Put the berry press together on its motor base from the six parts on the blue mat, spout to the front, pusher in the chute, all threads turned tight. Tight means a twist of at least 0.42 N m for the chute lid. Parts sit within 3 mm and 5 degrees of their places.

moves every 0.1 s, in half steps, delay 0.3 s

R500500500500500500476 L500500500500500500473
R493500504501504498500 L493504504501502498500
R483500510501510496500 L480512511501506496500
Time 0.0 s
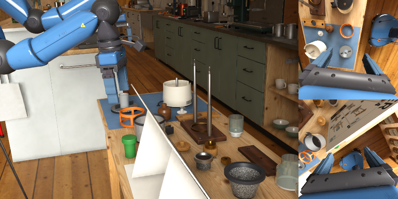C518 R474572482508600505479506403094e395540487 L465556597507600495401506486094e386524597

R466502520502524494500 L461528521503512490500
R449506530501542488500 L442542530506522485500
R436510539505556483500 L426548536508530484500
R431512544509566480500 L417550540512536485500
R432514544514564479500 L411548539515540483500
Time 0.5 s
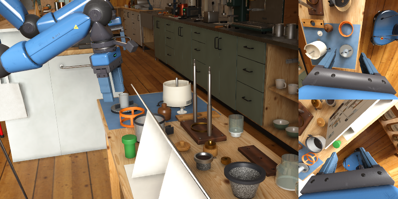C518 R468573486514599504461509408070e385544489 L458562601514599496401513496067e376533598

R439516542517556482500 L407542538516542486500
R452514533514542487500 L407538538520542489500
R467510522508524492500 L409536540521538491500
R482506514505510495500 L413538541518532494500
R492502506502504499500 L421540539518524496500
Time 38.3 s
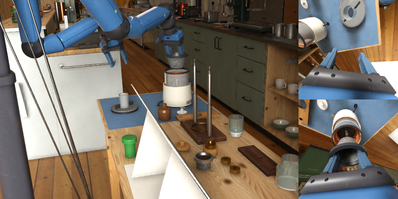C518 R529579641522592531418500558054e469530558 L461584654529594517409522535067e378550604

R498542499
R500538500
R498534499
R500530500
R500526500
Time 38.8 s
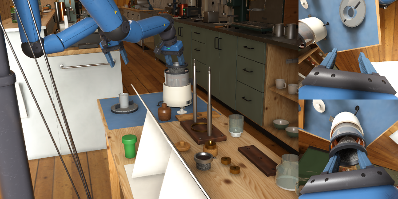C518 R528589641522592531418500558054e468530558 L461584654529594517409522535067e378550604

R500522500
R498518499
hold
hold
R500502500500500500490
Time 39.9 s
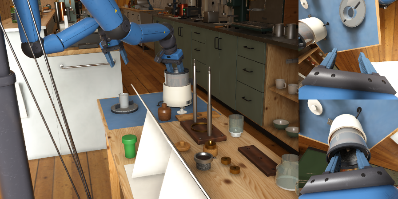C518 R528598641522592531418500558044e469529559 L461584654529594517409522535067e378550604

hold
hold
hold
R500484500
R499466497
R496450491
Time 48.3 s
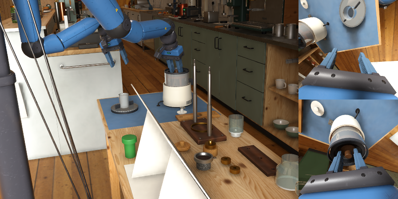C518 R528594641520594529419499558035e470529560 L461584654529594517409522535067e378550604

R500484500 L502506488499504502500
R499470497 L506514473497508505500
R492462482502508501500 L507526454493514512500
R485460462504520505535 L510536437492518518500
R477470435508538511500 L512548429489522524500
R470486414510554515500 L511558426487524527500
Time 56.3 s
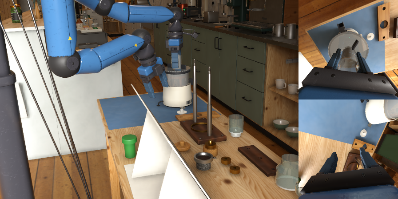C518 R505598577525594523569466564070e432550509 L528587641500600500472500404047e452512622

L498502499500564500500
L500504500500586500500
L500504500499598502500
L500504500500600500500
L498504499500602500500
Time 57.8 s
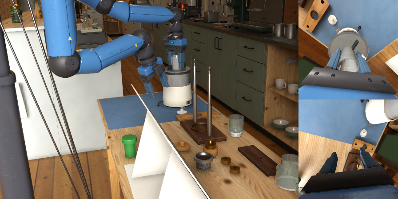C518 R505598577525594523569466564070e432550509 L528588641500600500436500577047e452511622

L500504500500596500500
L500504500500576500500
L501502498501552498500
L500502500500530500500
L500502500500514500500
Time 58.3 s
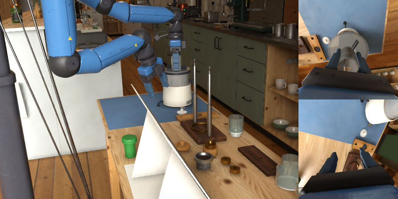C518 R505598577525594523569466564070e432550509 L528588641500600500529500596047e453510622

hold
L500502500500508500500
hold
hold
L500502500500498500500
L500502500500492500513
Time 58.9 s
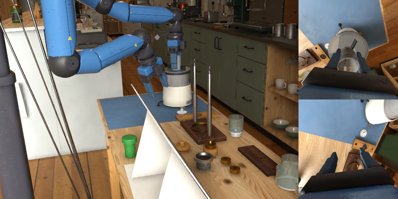C518 R505598577525594523569466564070e432550509 L528588641500600500543500590047e452511622

L500502500500492500500
hold
L500502500500498500500
hold
L500500500
hold
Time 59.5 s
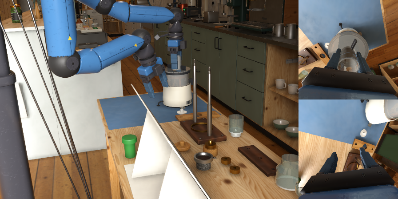C518 R505598577525594523569466564070e432550509 L528588641500600500540500592051e452511622

hold
hold
hold
hold
L498498499
hold
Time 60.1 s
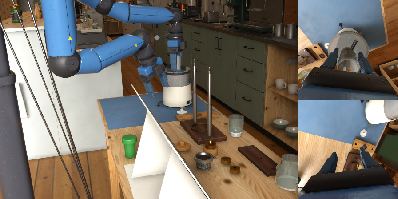C518 R505598577525594523569466564070e432550509 L528589641500600500540500592060e452511622

hold
hold
R494498485498502499500 L500486500
R488498468496502500500 L500468500
R478496444492502498500 L498444499
R471492424486502497500 L496428500
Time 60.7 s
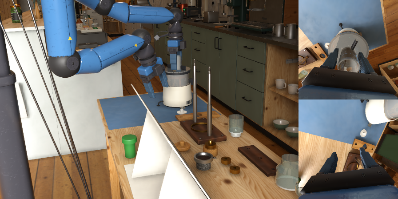C518 R505598577526594523569466564070e431550508 L528588641500600500540500592060e452512622

R465492414483504497500 L477434501502498497500
R465494412481504496500 L455450502502496492528
R464496413481504496500 L438468504503496486500
R465496414480506498500 L426482505505496482500
R465498414478508502500 L417494504504494480500
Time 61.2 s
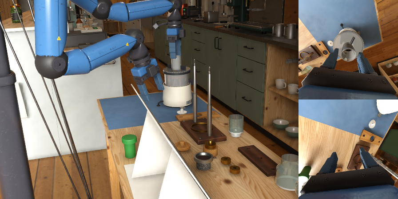C518 R498596559528595512570471565070e419548499 L525573641502600501539498592060e444521621

R462500408476512503500 L411498503506494476500
R459506401475518504500 L409502502508494477500
R456514398478524506500 L414504502507494479500
R458522403480528507500 L428506501505494482500
R463534418483530506500 L449506501503496490500
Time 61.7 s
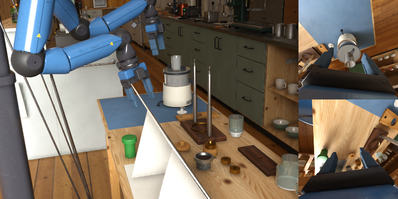C518 R488596534528596490575485564070e406543491 L503569642522597507533486593088e416542616

R473540437487528507500 L469504503502498497500
R484536459493520505500 L489502503501498498500
R494524478495510504500 L499502502
R498512492
hold
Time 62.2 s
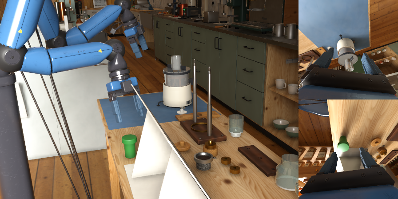C518 R478604512516594471590498544070e397540494 L488570642532594511527479594088e400547612

hold
R497510498
R496524495
R498538495
R501544494
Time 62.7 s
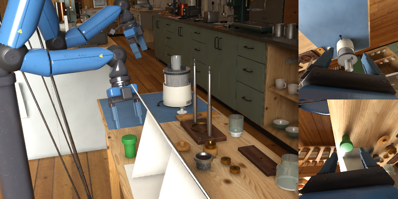C518 R477607510514594469591500542070e397540494 L488570642532594511527479594088e400547612

R501538494
R501528494
R499516497
hold
hold
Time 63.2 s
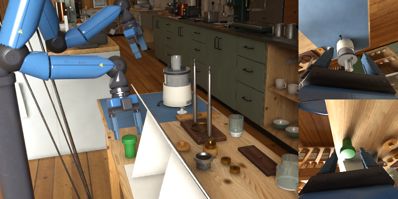C518 R477617508514594469591500542070e398540496 L489570642532594511527479594088e400547612

R500498500500500500477
hold
hold
hold
hold
hold
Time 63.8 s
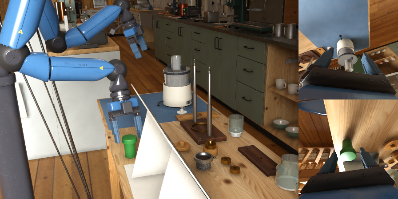C518 R477618508514594469591500542070e398540496 L489570642532594511527479594088e400547612

hold
hold
R500488500500500500490
R500474500500498500490
R502454501500496500490
R503436506500490500500
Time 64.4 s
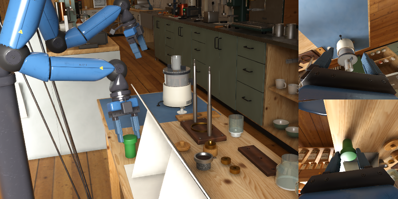C518 R477618508514594469591500542048e398540496 L489570642532594511527479594088e400547612

R509424517502482501500
R514420524502474501500
R519428531502468501500
R521440537501466503500
R516460532499472502500
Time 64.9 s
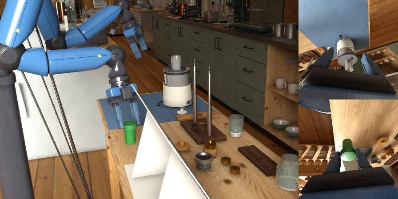C518 R479602511517594472586500551047e396539494 L488570642532594511527479594088e400547612

R512478523500482500500
R506492510
R501498503500498500500
hold
hold
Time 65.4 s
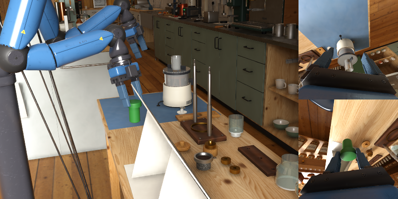C518 R483590518523595477571500570047e400541492 L489570642532594511527479594088e400547612

R506492510502492501500
R513482526502482501500
R525470550502466501500
R532462570502452501500
R536462587501444503500
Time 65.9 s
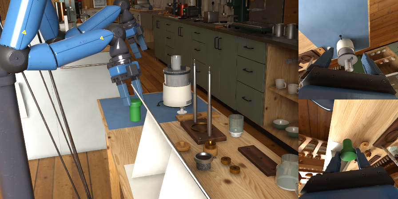C518 R483589519523595478569500572047e401541492 L488570642532594511527479594088e400547612

R538464597501442503500
R536466600502444501500
R534466599502448501500
R531468600502450501500
R531468600502452501500
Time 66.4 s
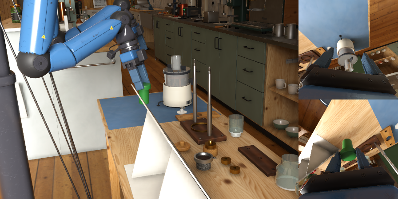C518 R493579542529595492526500597047e419547498 L489570642532594511527479594088e400547612

R531470600502454501500
R531470600502456501500
R531470600503458499500
R531468600503462499500
R531470600503464499500
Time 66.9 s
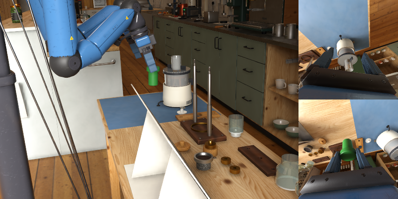C518 R501571569529596506480500598047e438550515 L488570642532594511527479594088e400547612

R531470600501464498500
R531470600501466498500
R532470598503468499500
R535474597504470497500
R537476598504472497500
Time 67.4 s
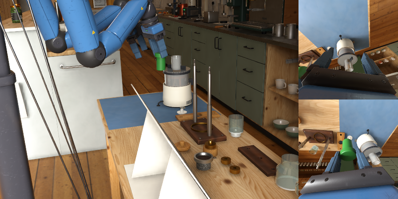C518 R510563597525595517447499585047e453545535 L489570642532594511527479594088e400547612

R538478597502474497500
R541482596502476497500
R540492589504480497500
R539500579503486499500
R530506558501490498500
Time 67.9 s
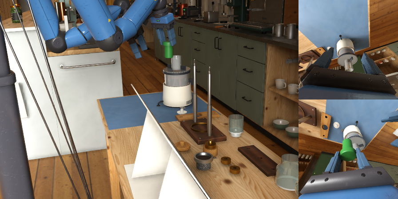C518 R520556624521595524426499567047e466534554 L489570642532594512527479594088e400547612

R519508536501494498500
R508506514
R501500503
hold
hold
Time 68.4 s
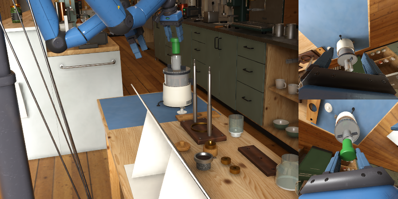C518 R528557641519594527419500558047e472525563 L489570642532594511527479594088e400547612

hold
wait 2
R500500500
hold
hold
R498508499503498499500
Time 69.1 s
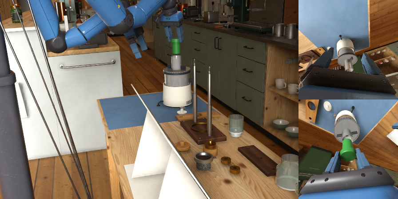C518 R528557641519594528419499559047e472525563 L489570642532594511527479594088e400547612

R497518498
R497524498
R498526499
R500536500
R500542500
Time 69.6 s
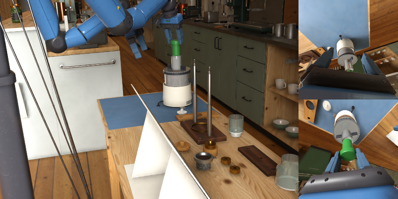C518 R528561641519594529418499558047e471527561 L489570642532594511527479594088e400547612

R498542499
R498536499
R500528500
R500522500500500500515
R498512499
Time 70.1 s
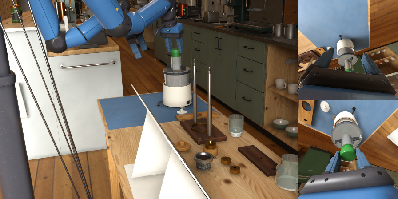C518 R528571641519594529418499558047e470528560 L489570642532594511527479594088e400547612

hold
hold
hold
hold
R500486500
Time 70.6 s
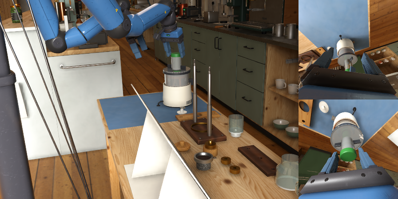C518 R528574641519594529418499558062e470529560 L489570642532594511527479594088e400547612

R500472496
R499460477501504498500
R498458453504506497527
R503464429506508494500
R507476413507512492500
R507486413506514494500
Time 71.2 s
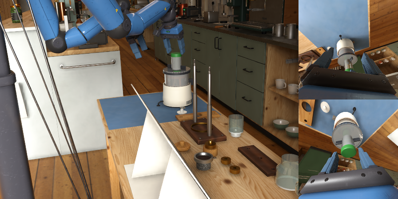C518 R528568637521593529419499559062e468531556 L489570642532594511527479594088e400547612

R507492422506512494500
R507498442505508496500
R504500463501506498500
R503498483
hold
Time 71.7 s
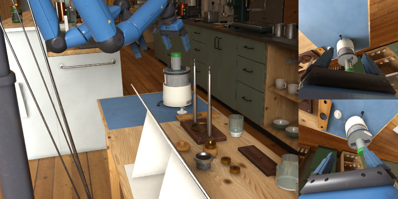C518 R529563617529590532426500567089e463540544 L489570642532594511527479594088e400547612

R500500500
hold
hold
hold
hold
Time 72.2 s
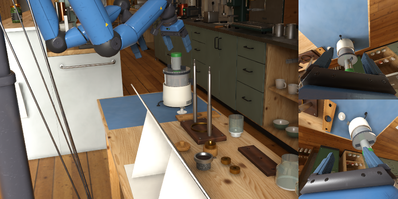C518 R530563613530590532427500569089e462541540 L489570642532594511527479594088e400547612

hold
hold
hold
hold
hold
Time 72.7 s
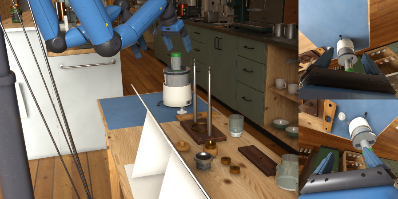C518 R530563613530590532427500569089e462541540 L489570642532594511527479594088e400547612

hold
